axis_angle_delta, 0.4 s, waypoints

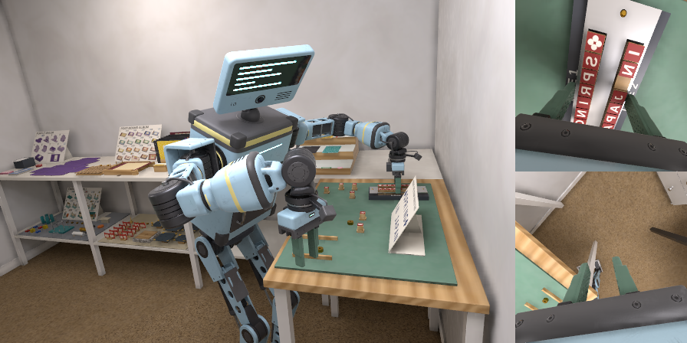R 540 -373 214, 0 1 -100, -14 -99 -1, 36. L 424 529 49, 0 -1 -100, 39 -92 1, 77. Base. Camera 941 -953 633, -64 71 -29, 76 64 -11

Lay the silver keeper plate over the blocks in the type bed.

right position: 0.0 0.0 0.0
left position: 0.0 0.0 -1.0; gripper: 6.7
base: 0.0 0.0 0.0
